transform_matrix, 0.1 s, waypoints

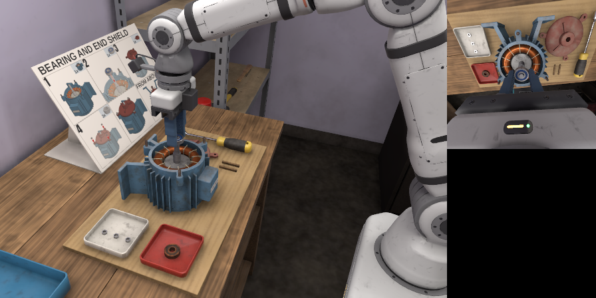R 595 89 181, -1 0 -100, 13 -99 0, 30. Camera 227 622 602, 35 -74 -57, -89 -46 5
matrix: 0.991 0.130 -0.014 0.595 0.130 -0.992 -0.002 0.089 -0.014 0.000 -1.000 0.181; gripper: 0.030

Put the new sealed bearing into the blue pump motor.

matrix: 0.991 0.130 -0.013 0.595 0.130 -0.992 -0.002 0.089 -0.013 0.000 -1.000 0.157; gripper: 0.001
